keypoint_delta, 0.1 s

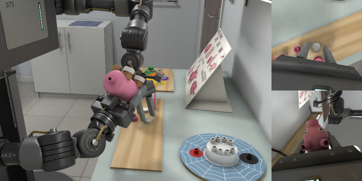R -9 306 723, 52 -42 74, -82 0 58, 65. L 47 490 890, 27 93 -24, -65 0 -76, 45. Camera 1305, 0 40 92, 100 -1 0

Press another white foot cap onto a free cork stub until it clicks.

R500500500492500505507500494 L500511500500499500500499499
